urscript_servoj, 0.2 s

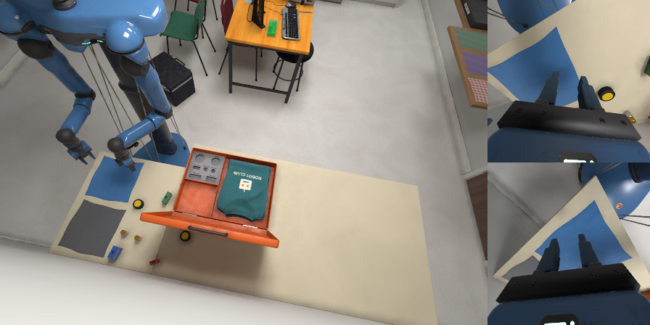R joints -15 -14 122 -1 -103 -44, 350 -145 119, 8 1 -100, -86 51 -6, 38. L joints -23 -12 120 0 -103 -12, 348 101 119, 7 -2 -100, 58 82 2, 39. Torso joints 779. Base. Camera 794 766 1377, -43 -3 -90, -18 98 5
servoj([-0.2632, -0.2458, 2.1215, -0.0093, -1.7981, -0.7712]) # right
rq_move(153) # right
servoj([-0.4087, -0.2122, 2.0939, -0.0073, -1.8038, -0.2077]) # left
rq_move(150) # left
set_torso([0.779])
set_base([0.000, 0.000, 0.0000])

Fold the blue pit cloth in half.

servoj([-0.2800, -0.2771, 2.1210, -0.0104, -1.7717, -0.8419]) # right
servoj([-0.4313, -0.2402, 2.0921, -0.0071, -1.7815, -0.3336]) # left
rq_move(158) # left
set_base([0.000, 0.000, -0.0002])
